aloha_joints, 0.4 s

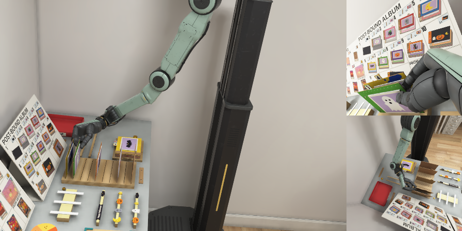R joints 22 15 35 90 -67 -51, 555 80 96, 2 94 -34, 100 -2 2, 0, tips 20 48 148, 22 65 150, 8 53 85, -13 48 75. Torso joints 822. Base. Camera 326 1595 1071, -10 -88 -46, -99 5 12
[0.384, 0.257, 0.607, 1.565, -1.162, -0.892, 0.00, 0.020, 0.048, 0.148, 0.022, 0.065, 0.150, 0.008, 0.053, 0.085, -0.013, 0.048, 0.075, 0.822, 0.000, 0.000, 0.000]

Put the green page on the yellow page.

[0.392, 0.169, 0.838, 1.498, -1.159, -0.715, 0.00, 0.023, 0.078, 0.135, 0.027, 0.037, 0.136, 0.009, 0.053, 0.079, -0.013, 0.049, 0.070, 0.822, 0.000, 0.000, 0.000]
